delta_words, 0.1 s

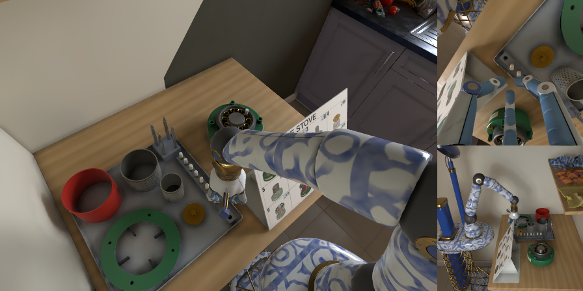R 57 639 245, 6 100 -2, -80 6 60, 20, tips 0 -18 147, 15 9 147, -16 9 147. Base. Camera 1636, 4 84 54, 100 -5 0

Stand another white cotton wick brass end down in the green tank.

R down 41 near 1 cw 3 open 1i500500500m500500500 B500500500
